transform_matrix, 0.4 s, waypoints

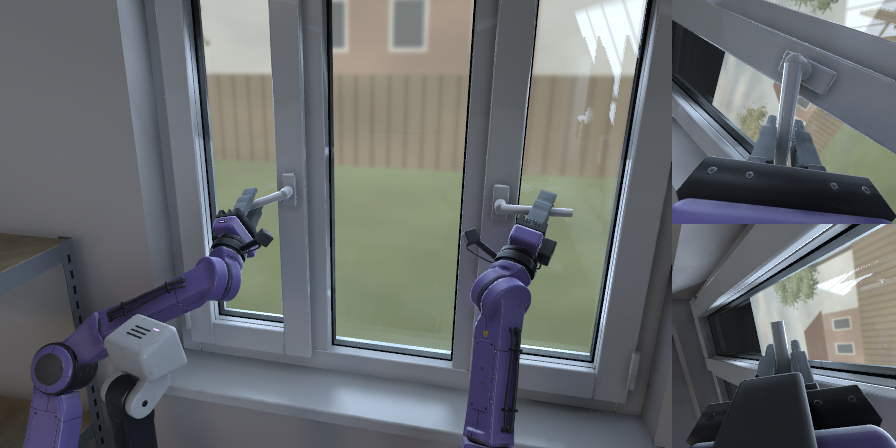R 486 -585 449, 75 -33 57, 61 1 -79, 21. L 489 -18 419, 87 0 49, 47 -26 -84, 23. Camera -511 -473 728, 91 25 -32, 26 -96 -1
right matrix: -0.259 0.608 0.750 0.486 -0.943 0.007 -0.332 -0.585 -0.208 -0.794 0.572 0.449; gripper: 0.021
left matrix: -0.133 0.473 0.871 0.489 -0.964 -0.264 -0.004 -0.018 0.228 -0.841 0.491 0.419; gripper: 0.023

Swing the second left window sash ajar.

right matrix: -0.263 0.610 0.748 0.485 -0.943 0.003 -0.333 -0.585 -0.206 -0.793 0.574 0.453; gripper: 0.000
left matrix: 0.004 0.494 0.869 0.490 -1.000 0.010 -0.001 -0.011 -0.010 -0.869 0.494 0.451; gripper: 0.000
